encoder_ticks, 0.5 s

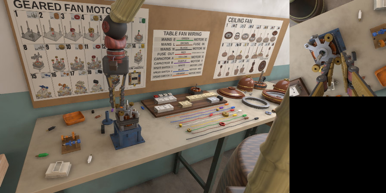R joints -51 21 30 85 0 44 45, 409 474 173, 0 0 -100, -11 99 0, 17. Torso joints 273. Camera -174 368 459, 91 -1 -41, 1 -100 4
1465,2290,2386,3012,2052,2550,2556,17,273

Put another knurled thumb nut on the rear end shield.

1465,2287,2387,3014,2051,2547,3294,0,273
